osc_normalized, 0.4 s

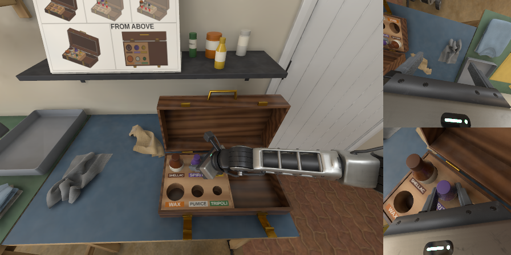R 422 -19 68, 40 54 -74, 80 -60 0, 42. L 292 385 382, 0 0 -100, -3 100 0, 110. Base. Head 0 45. Camera 121 0 559, 71 0 -71, 0 -100 0

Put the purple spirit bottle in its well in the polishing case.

[0.000, 0.001, -0.002, 0.000, 0.000, 0.000, -0.03, 0.000, 0.000, 0.000, 0.000, 0.000, 0.000, -1.00, 0.000, 0.000, 0.000, 0.000, 0.000]
